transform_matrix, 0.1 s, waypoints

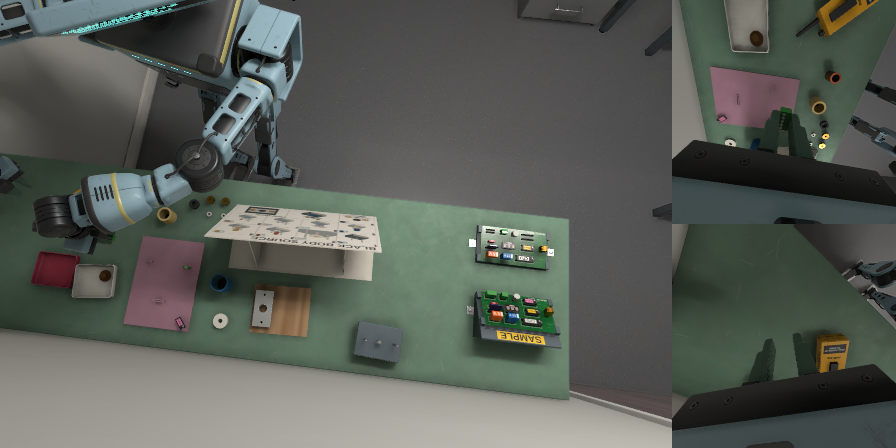R 526 -378 121, -1 -1 -100, -88 48 0, 26. L 580 -15 235, 0 0 -100, -99 -12 0, 13. Base. Camera 599 605 1302, -22 -7 -97, -32 95 0
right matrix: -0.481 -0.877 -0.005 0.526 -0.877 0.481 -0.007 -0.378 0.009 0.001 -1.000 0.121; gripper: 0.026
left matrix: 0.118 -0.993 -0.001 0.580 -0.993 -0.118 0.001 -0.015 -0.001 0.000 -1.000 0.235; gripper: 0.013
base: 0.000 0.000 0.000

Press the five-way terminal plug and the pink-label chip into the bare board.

right matrix: -0.476 -0.879 -0.006 0.527 -0.879 0.476 -0.008 -0.377 0.010 0.001 -1.000 0.120
left matrix: 0.118 -0.993 -0.001 0.581 -0.993 -0.118 0.000 -0.014 0.000 0.001 -1.000 0.234; gripper: 0.000
base: 0.003 0.013 0.012
